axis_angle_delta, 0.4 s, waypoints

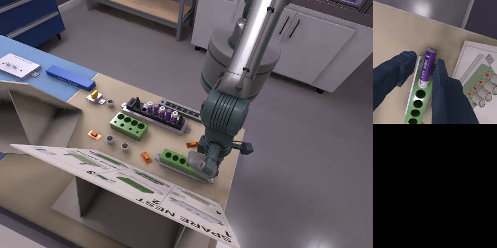R 674 -30 71, 2 14 -99, 99 -12 0, 30. Base. Camera 950 -111 605, -61 -5 -79, -26 95 14

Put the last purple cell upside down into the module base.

position: 0.2 2.3 0.0; rotation: -0.99 0.12 0.02 26.2
base: 0.0 0.0 0.0
